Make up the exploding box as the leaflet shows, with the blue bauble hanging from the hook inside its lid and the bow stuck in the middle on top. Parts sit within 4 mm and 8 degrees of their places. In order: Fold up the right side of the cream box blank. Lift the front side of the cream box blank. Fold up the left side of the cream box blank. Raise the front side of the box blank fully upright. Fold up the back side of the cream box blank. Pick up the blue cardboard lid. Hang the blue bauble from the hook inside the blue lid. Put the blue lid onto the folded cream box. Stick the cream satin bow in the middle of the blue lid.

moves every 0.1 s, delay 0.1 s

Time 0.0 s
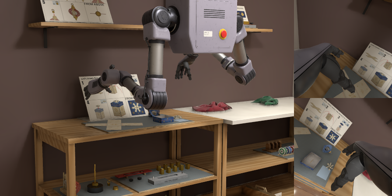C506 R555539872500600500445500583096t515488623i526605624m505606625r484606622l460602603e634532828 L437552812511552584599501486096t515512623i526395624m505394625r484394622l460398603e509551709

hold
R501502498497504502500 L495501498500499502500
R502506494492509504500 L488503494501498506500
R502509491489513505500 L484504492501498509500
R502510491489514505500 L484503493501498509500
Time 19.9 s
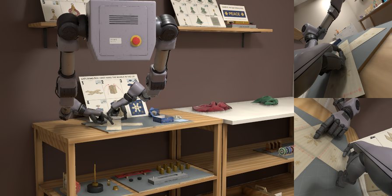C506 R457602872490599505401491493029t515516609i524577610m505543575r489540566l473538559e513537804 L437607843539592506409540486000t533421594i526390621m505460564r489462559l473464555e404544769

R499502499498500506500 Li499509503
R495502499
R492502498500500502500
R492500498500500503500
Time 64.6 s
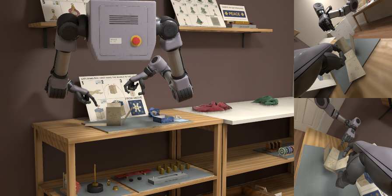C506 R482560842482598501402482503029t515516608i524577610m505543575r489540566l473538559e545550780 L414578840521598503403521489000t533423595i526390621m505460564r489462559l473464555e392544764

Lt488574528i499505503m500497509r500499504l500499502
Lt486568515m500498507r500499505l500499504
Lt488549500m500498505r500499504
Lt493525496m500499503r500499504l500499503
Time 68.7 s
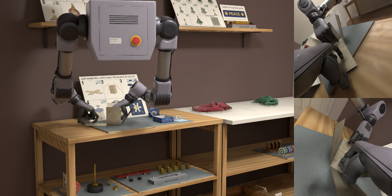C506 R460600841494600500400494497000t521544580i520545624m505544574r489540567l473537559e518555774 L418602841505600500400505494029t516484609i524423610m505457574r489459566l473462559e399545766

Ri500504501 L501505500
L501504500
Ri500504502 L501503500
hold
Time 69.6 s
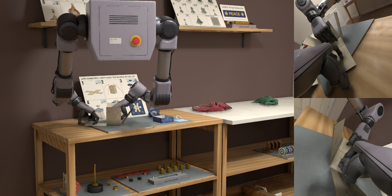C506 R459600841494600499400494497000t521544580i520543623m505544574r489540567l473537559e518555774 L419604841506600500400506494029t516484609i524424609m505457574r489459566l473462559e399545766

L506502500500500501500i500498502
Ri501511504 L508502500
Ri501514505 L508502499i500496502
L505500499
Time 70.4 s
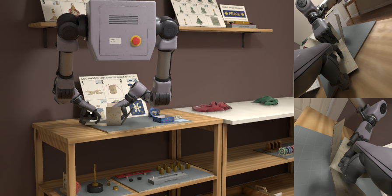C506 R459600841494600499400494497000t521544580i520544623m505544574r489540567l473537559e518555774 L421601841505600500400505494032t515486609i524421611m505457574r489459566l473462559e401545766

L506480500500500498500t500495499i499506498m500500497r500500497l500500498
Ri501516505 L509477500l500500497
Ri501516505 L512475500500500498500t501495499m500500497r500500497
Ri501509504 L516475500t500499499i500497500m500500503r500501503l500500502
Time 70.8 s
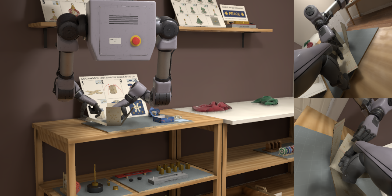C506 R459600841494600499400494497000t521544580i520545622m505544574r489540567l473537559e518555774 L423592841506600501400506494029t515485609i523426609m505457571r489459563l473462557e402546765

Ri501513505 L519475501500500498500t501499499m500500503
Ri501512505 L517482500t501498499r500500503
Ri500506503 L510491499
Ri501507503 L500503499
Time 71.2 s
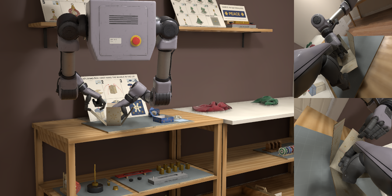C506 R459600841494600499400494497000t521544580i520545623m505544574r489540567l473537559e518555774 L429583842508600501401508494030t515485608i524423609m505457574r489460566l473462559e405546766

Ri500505502 L492514499
Ri500504502 L487520498
Ri500504501 L488521498t500499500
Ri500503501 L489519498
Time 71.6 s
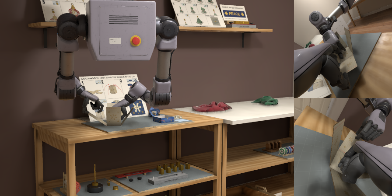C506 R459600841494600499400494497000t521544580i520543623m505544574r489540567l473537559e518555774 L425588842508600501401508494029t516484608i524423609m505457574r489460566l473462559e403546766

Ri500504501 L491516499
Ri500505502 L490512499500500500500
L488506499t500501500
L490503499
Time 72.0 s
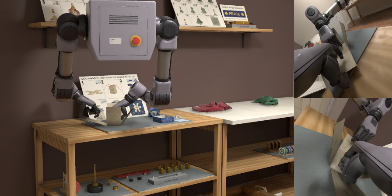C506 R459600841494600499400493497000t521544580i520544622m505544574r489540567l473537559e518555774 L420594841509600501401509494028t516483608i524423609m505457574r489460566l473462559e400545765

Ri500504502
Ri500503502
Ri500502501 L501501500
Ri500499500
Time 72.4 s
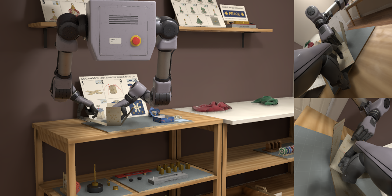C506 R459600841494600499400493497000t521544580i520543623m505544574r489540567l473537559e518555774 L418595841508600501401508494029t515484608i524423609m505457574r489460566l473462559e398545765

Ri500499499
Ri500499499
Ri500499499
Ri500499500
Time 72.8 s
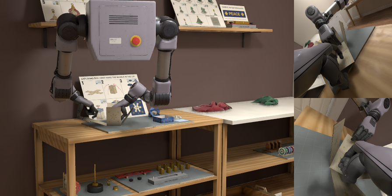C506 R459600841493600499400493497000t521544580i520542622m505544574r489540567l473537559e518555774 L418595841508600501401508494029t516484608i524423609m505457574r489460566l473462559e398545765

Ri500500501 L503501499
Ri500499500 L503501499
Ri500499500
Ri500500499
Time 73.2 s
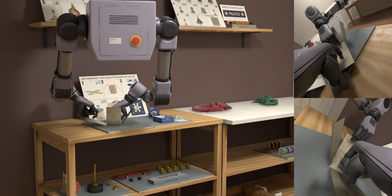C506 R459600842494600500400494497000t521544580i520540621m505544574r489540567l473537559e518555774 L418595841508600501401508494029t516484608i524423609m505457574r489460566l473462559e398545765

Ri500501500
Ri500501500 L502501499500499499500
Ri500502501 L501504501501494495500
Ri500501501 L499507502501489491500
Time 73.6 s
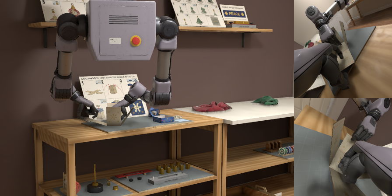C506 R459600842494600500400494497000t521544580i520540621m505544574r489540567l473537559e518555774 L418595841510600501401510492029t516484608i524423609m505457574r489460566l473462559e398545765

L497508502501487489500
Ri500501500 L499508502502487489500
L506507501502491493500
L514505500
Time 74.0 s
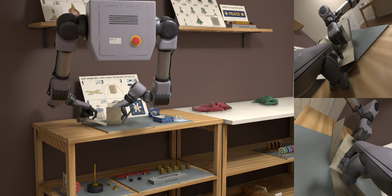C506 R459600841494600500400494497000t521544580i520540621m505544574r489540567l473537559e518555774 L418598842524597506406525475029t516484608i524423609m505457574r489460566l473462559e396547761

L519504501
Ri500501501 L518504500
L511503500
hold
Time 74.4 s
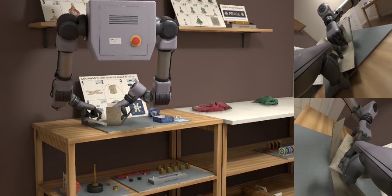C506 R459600842494600500400494497000t521544580i520540621m505544574r489540567l473537559e518555774 L424600843524597507407525474029t516484608i524423609m505457574r489460566l473462559e400548760

Ri500499500
hold
Ri500499499
hold
Ri500499500 L502497499500500499500
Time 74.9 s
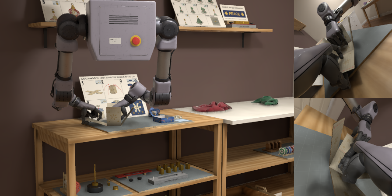C506 R459600842494600500400494497000t521544580i520540621m505544574r489540567l473537559e518555774 L425600843524597507407525474029t516484608i524423609m505457574r489460566l473462559e400548760

Ri500499500 L508483499500500497500
L514469500501500495500
Ri500500499 L517467500502500493500
Ri500501500 L518471500502500492500
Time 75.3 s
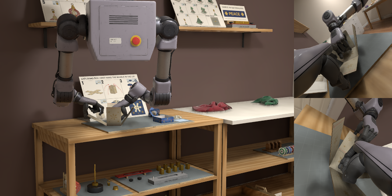C506 R459601842494600500400494497000t521544580i520537620m505544574r489540567l473537559e518555774 L428591844529595509408530475029t516484608i524423609m505457574r489460566l473462559e401549759

Ri500503501 L520475500502501492500
L522478500502500492500
Ri500504503 L524481500502500492500
L525485500502500492500
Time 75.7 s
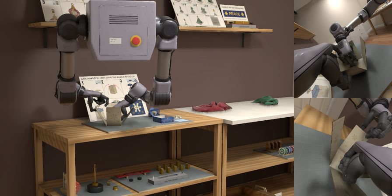C506 R459601842494600500400494497000t521544580i520536618m505544574r489540567l473537559e518555774 L438580844540591512412542476029t516484608i524423609m505457574r489460566l473462559e405550758

L527488501501500492500
Ri500504502 L529491500501500492500
L527495500502500492500
Ri500505502 L524498500502500493500
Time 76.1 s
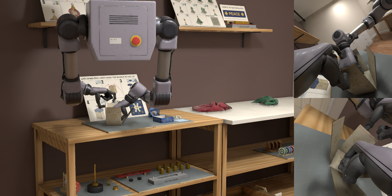C506 R460601842494600500400494497000t521543580i519535619m505544574r489540567l473537559e518555774 L449574845550585514418552477029t516484608i524423609m505457574r489460566l473462559e412551758

Ri501507504 L521500500502500494500
L517501500501500496500
Ri501508504 L510502499500500498500
L504502499
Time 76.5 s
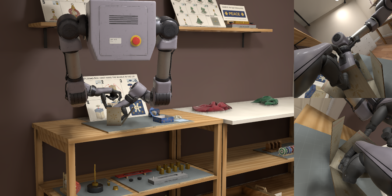C506 R460601842494600500400494497000t521544580i520536619m505544574r489540567l473537559e518555774 L457574845556581516422558478030t515485608i524423609m505457574r489460566l473462559e417551758

Ri501508504 L493502498499500502500t500499500
L482502498499500505500
L474503498498500507500
L471505498498500507500
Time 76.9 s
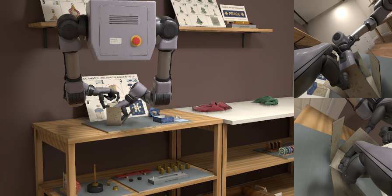C506 R460601842494600500400494497000t521544580i520536619m505544574r489540567l473537559e518555774 L452574845552584515419554478029t515484608i524423609m505457574r489460566l473462559e415551758

L472508498498500507500
Ri501509504 L473512498498500508500
Ri501509505 L476515498498500508500
L479516498498500507500
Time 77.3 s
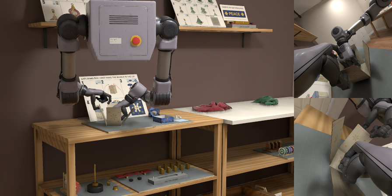C506 R460601842494600500400494497000t521544580i520536618m505544574r489540567l473537559e518555774 L439579844542590512413544476029t515484608i524423609m505457574r489460566l473462559e407550758

L482517498498500506500
L483517498498500506500
Ri501509504 L478507498499500505500
L474497498
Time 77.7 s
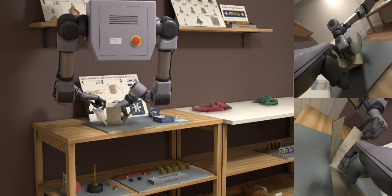C506 R460601842495600500400495497000t521544580i520536619m505544574r489540567l473537559e518555774 L431585843534594509410535475029t515484608i524423609m505457574r489460566l473462559e403549759

Ri501510504 L482496498
Ri501512506 L494499499499500501500
Ri501513506
L501500500500500500500
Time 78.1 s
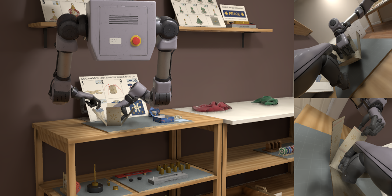C506 R460601842495600500400495497000t521544580i520537619m505544574r489540567l473537559e518555774 L424584843532594509409533475029t515484608i524423609m505457574r489460566l473462559e398548759

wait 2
Ri501511506
Ri501510505
L500500498
Ri501509505 L499500498
hold
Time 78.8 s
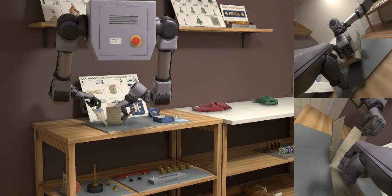C506 R460601842495600500400495497000t521544580i520537619m505544574r489540567l473537559e518555774 L424584843532594509409533475029t515484608i524423609m505457574r489460566l473462559e398548759

hold
Ri501509505 L500501499
hold
R502504497 L496491496500501499500t500504505i500496505
R502496497 L490473492500503498500t500508509i501493509
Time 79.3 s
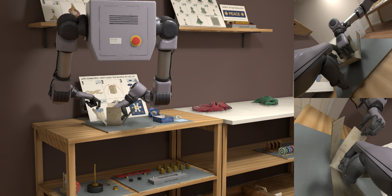C506 R460601842495600500400495497000t521544580i520536619m505544574r489540567l473537559e518555774 L424584843532594509409533475029t515484608i524423609m505457574r489460566l473462559e398548759

R501480497i501509504 L484459489501505496500t500510513i501490513
R499459499 L482455488501506496500t500511512i501493511
R499448502i500502501 L483457490500506496500t500509507i501493507
R500444501 L483456490500506495500t500509503i501490503
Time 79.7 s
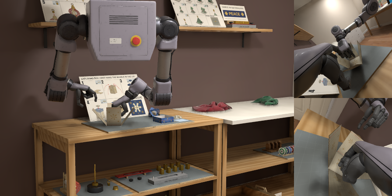C506 R460592841495600500400495497000t521544580i520546624m505544574r489540567l473537559e518555774 L418569839537593508409538481045t515495622i524412623m505457574r489460566l473462559e392547758

R503445499 L486465491500505496500t500510500i501488500
R507446498 L493484495t500511499i501488499
R519456496499500501500 Lt500509499
R536469491499500502500 L501501500
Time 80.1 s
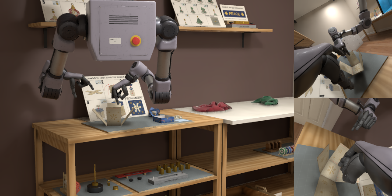C506 R461568841494600501400495497000t521544580i520547624m505544574r489540567l473537559e518553779 L413555835541591506410542487064t515507624i526398625m505457574r489460566l473462559e386544760

R548482488499500503500
R554488486499500503500
R542493489
R520498494
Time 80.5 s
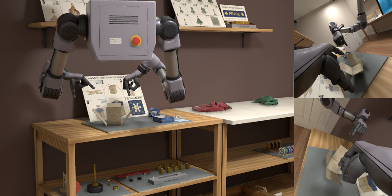C506 R480558836491600500400491497000t521544580i520547624m505544574r489540567l473537559e540551780 L413555835542591506410542487071t515512623i526395625m505457574r489460566l473462559e386544760

R504501499
hold
hold
hold
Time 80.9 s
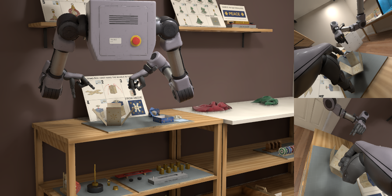C506 R485557835490600500401490497000t521544580i520547624m505544574r489540567l473537559e546550779 L413555835542591506410542487071t515512623i526395625m505457574r489460566l473462559e386544760

R500500500
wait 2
L500500501
R500500501
L500499501
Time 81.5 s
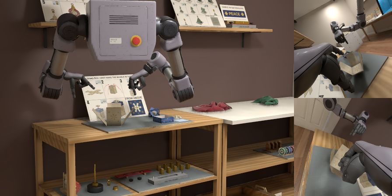C506 R485557835490600500401490497000t521544580i520547624m505544574r489540567l473537559e546550779 L413555835542591506410542487071t515512623i526395625m505457574r489460566l473462559e386544760

hold
R500501500500500501500 L500500500
Ri500501500
Rt500501508i501509503m500500504
